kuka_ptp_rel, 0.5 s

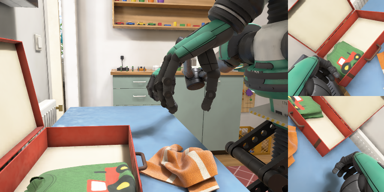R joints 43 53 -26 144 49 -94 42, 421 -147 160, -1 0 -100, 95 30 -1, 40, tips 15 19 124, 21 74 126, 4 74 125, -13 74 121, -28 77 109. L joints 79 88 -50 124 87 -71 21, 474 304 227, -6 1 -100, -96 28 6, 40, tips 15 -19 124, 21 -74 125, 4 -74 125, -13 -75 122, -27 -77 109. Torso joints 159. Base. Camera 601 670 304, -13 -98 -17, -99 13 1

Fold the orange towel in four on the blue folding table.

R: PTP_REL {A1 7.76, A2 -7.00, A3 -4.71, A4 -2.38, A5 7.06, A6 -0.48, A7 -11.22}
R: GRIP(40.0)
L: PTP_REL {A1 -1.18, A2 6.32, A3 -0.62, A4 6.45, A5 8.45, A6 7.04, A7 -11.94}
L: GRIP(39.8)
